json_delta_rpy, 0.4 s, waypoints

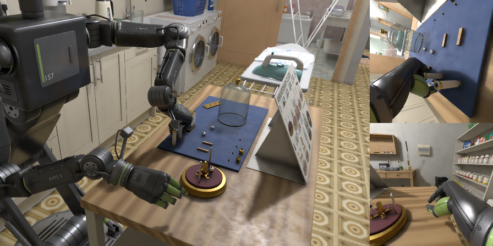R 590 -129 75, 58 50 -65, 82 -36 45, 0, tips 15 37 124, 16 57 126, 6 44 75, -10 40 66, -21 39 59. L 413 228 28, -32 25 -91, -62 -78 1, 13, tips 15 -27 124, 15 -66 125, 6 -44 75, -10 -40 66, -21 -39 60. Base. Camera 814 -677 596, -34 81 -47, 91 41 6

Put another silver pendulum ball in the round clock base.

{"right": {"position": {"x": -0.4, "y": -0.2, "z": 1.4}, "rotation": {"roll": 0.0, "pitch": -0.1, "yaw": 0.0}, "thumb": {"thumb_x": -0.1, "thumb_y": 0.1, "thumb_z": 0.0}, "index": {"index_x": -0.3, "index_y": 0.2, "index_z": 0.2}, "middle": {"middle_x": 0.0, "middle_y": 0.1, "middle_z": 0.1}, "ring": {"ring_x": -0.1, "ring_y": 0.8, "ring_z": -0.5}, "little": {"little_x": 0.2, "little_y": 0.0, "little_z": 0.0}}, "left": {"position": {"x": 0.1, "y": 0.0, "z": -5.2}, "thumb": {"thumb_x": 0.0, "thumb_y": -0.1, "thumb_z": 0.0}, "index": {"index_x": -0.6, "index_y": 0.1, "index_z": -0.1}, "middle": {"middle_x": -0.1, "middle_y": 0.1, "middle_z": 0.0}, "ring": {"ring_x": 0.0, "ring_y": 0.1, "ring_z": -0.1}, "little": {"little_x": 0.2, "little_y": 0.0, "little_z": 0.1}}, "base": {"forward": -0.1, "left": 0.0, "turn_left": 0.0}}
